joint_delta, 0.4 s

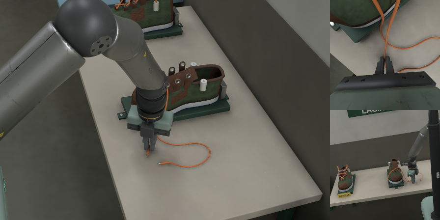R joints -5 48 23 104 -30 33 -13, 515 201 12, 1 2 -100, 86 -51 0, 5. Torso joints 533. Camera 235 -607 932, 27 68 -68, 95 -32 5

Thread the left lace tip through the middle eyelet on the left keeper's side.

R498480497504522502533495
